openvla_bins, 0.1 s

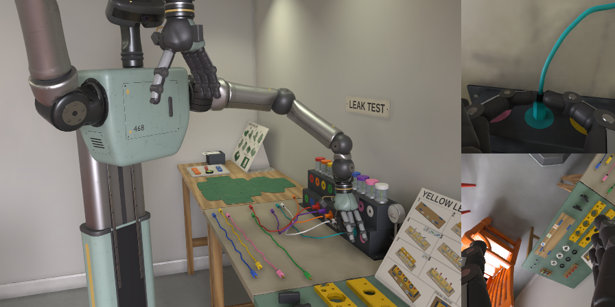R -96 -124 868, 4 98 20, 67 -17 73, 126, tips 0 -75 145, 23 74 147, 0 74 147, -23 74 147. L 403 280 1476, 6 100 8, -19 -6 98, 8, tips 0 15 129, 23 -93 136, 0 -11 129, -23 -93 137. Base. Camera 628, -4 -98 -20

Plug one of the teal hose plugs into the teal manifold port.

128 128 128 128 128 128 255 128 128 128 128 128 128 128 128 128 128 128 128 126 117 125 128 131 129 45 128 128 128 128 126 126 128 128 128 128 126 126 128 128 128
